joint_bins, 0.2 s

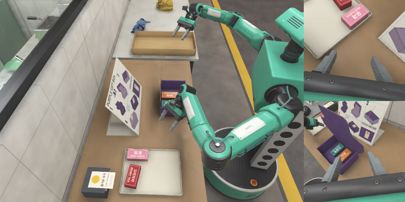R joints 84 62 -62 103 -68 62 -22, 626 -238 1126, 38 72 -58, 88 -47 -1, 60. L joints 88 49 -95 118 -128 104 116, 584 304 907, 39 49 -78, 77 -64 -1, 78. Torso joints 555. Base. Camera 479 960 1801, 18 -66 -73, -97 -25 -1

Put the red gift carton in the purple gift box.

123 128 132 130 126 127 128 139 127 135 123 109 127 124 132 186 133 128 128 128
